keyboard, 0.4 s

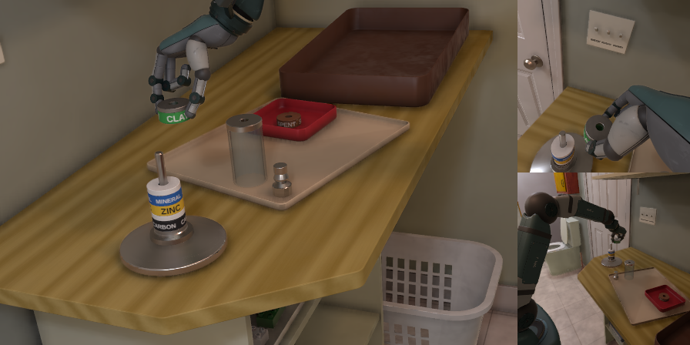R -156 369 1047, -25 88 -40, -85 0 53, 25, tips 15 18 124, 14 72 125, 7 44 63. Base. Camera 565, -4 42 91, 100 10 0

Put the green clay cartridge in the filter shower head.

> a19 f13 s51 q4 x15
